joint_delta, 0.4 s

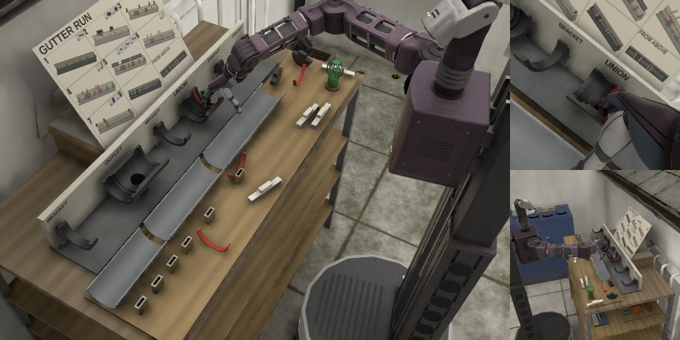R joints 89 37 -104 82 71 -57 67, 593 -142 74, -17 16 -97, 96 -18 -20, 81, tips 13 -17 99, 18 96 100, 6 100 98, -10 97 98, -24 95 81. Torso joints 677. Base. Camera 187 924 1116, 18 -63 -75, -96 -29 2

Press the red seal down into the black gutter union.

R493498503476542491463500t500499500i500500500m494493507r500500500l500500500 T499 B500500500
